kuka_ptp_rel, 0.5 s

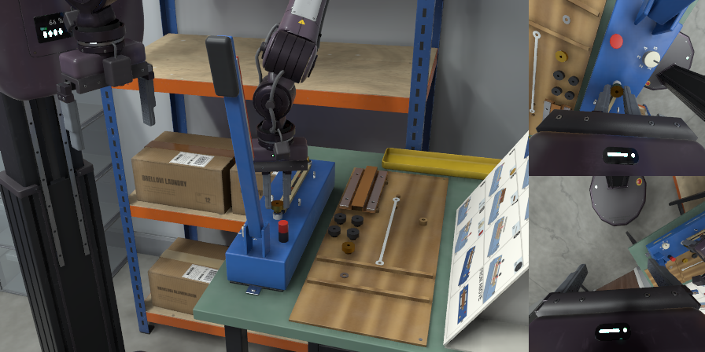R joints 151 12 -119 139 -37 31 -145, 268 -32 325, 0 0 -100, 0 100 0, 110. L joints 84 67 -118 126 -63 -21 -78, 310 257 97, 0 0 -100, -68 -73 0, 22. Torso joints 833. Base. Camera 1037 -448 676, -65 60 -46, 69 72 -3

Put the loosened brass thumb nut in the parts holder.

L: PTP_REL {A1 -3.79, A2 0.95, A3 4.39, A4 -0.09, A5 -1.33, A6 -0.73, A7 61.54}
L: GRIP(13.3)
